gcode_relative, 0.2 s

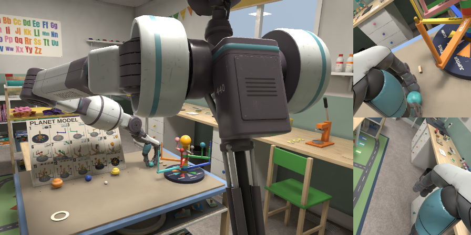R 884 -410 352, 1 0 -100, 100 0 1, 119, tips 21 -14 152, 30 130 154, 6 130 155. L 691 63 38, -1 0 -100, -50 87 1, 20, tips 21 -36 153, 33 -77 155, 9 -76 154. Camera -546 316 536, 94 -29 -20, -29 -96 3

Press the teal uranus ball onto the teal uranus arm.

T2 G91 G1 X0.2 Y-0.9 Z17.4 A0.0 B0.0 C0.0 S5.3
